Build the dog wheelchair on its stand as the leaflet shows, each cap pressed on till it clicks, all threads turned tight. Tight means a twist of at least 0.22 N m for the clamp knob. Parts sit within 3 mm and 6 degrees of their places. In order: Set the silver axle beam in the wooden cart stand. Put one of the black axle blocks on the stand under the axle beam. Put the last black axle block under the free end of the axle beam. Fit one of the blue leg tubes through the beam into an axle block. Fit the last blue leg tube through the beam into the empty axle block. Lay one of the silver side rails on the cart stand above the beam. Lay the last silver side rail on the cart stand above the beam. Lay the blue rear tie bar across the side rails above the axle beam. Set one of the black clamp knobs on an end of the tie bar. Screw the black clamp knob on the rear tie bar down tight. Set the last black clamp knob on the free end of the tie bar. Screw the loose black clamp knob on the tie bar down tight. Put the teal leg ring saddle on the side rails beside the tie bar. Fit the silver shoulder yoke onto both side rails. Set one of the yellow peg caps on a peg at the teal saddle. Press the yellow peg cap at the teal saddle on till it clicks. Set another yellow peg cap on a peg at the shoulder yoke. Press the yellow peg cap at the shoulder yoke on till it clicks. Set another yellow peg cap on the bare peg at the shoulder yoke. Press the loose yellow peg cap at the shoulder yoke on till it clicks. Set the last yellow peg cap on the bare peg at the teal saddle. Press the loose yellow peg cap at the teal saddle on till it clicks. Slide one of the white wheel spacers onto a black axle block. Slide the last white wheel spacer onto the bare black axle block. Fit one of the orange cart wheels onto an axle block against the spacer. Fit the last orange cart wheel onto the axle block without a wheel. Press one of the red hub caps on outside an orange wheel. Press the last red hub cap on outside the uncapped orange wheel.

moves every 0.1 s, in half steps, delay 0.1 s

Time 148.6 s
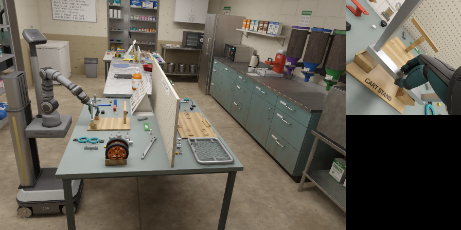C523 R369687673500600500599500516015t513525605i518553605m504552606e277623703

R502498499
hold
hold
hold
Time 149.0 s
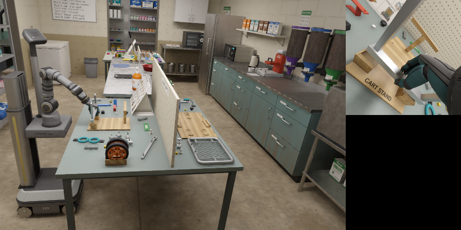C523 R369687673500600500599500516015t514525605i518553605m504552606e277623703

hold
Ri500493498m500492496
hold
R501498502
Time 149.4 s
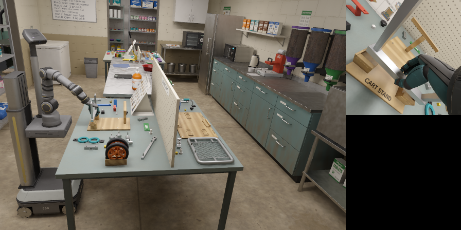C523 R369687673500600500599500516015t514525605i518553605m504552606e277623703

hold
hold
hold
R503500503501494502500
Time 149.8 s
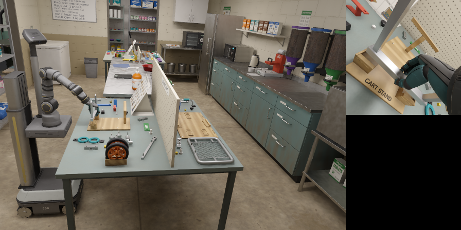C523 R369687673500600500599500516015t514525605i518553605m504552605e277623703

R505502507502488504500
R506508508502488504500
R505512507
Rt499514495
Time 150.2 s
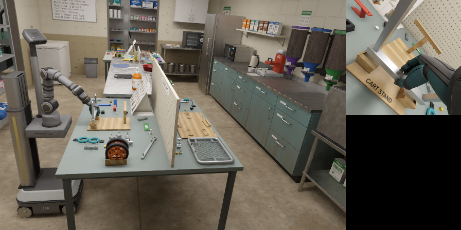C523 R370688674498600501598501522015t514525605i518553605m504552605e280623703

R501506502
hold
R500498500
hold
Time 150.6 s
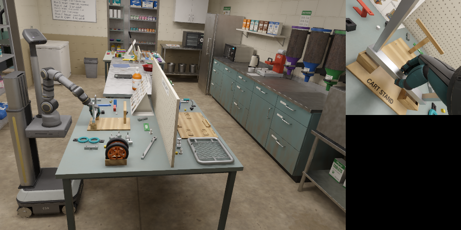C523 R370689674498600501598501522015t513524604i518552605m504552605e280623703

hold
hold
hold
hold
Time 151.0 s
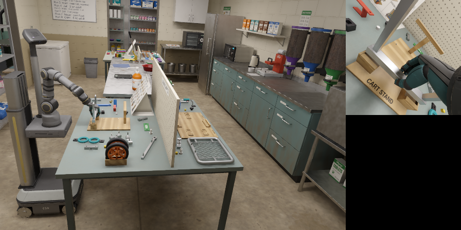C523 R370689674498600501598501522015t513524604i518552605m504552605e280623703

R500500500
R499504498503502501500
R501508497
R501512497504502500500
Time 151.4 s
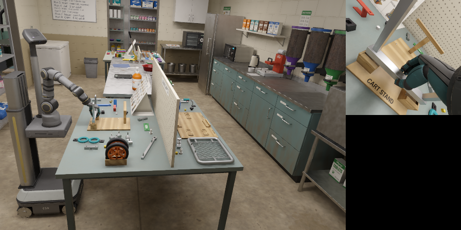C523 R370689674498600501598501521015t513524604i518552605m504552605e280623703

R502512499502502499500
R500512500
R500512500
R500514500
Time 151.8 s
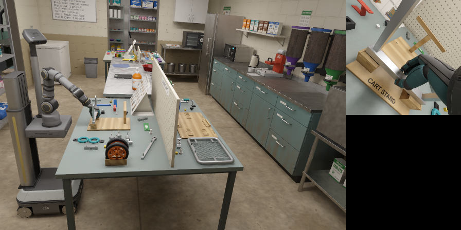C523 R370692674498600502598501520015t513524604i518552605m504552605e281623703

R500512500
R500498500
hold
hold
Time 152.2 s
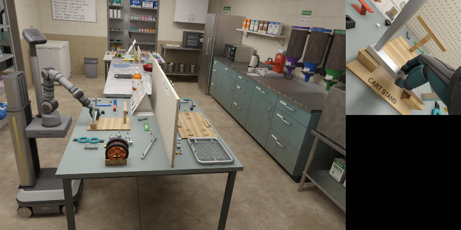C523 R370692674499600502598501520015t513525604i518552605m503552605e281623703

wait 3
R501500502
hold
hold
R500500500
R499500498
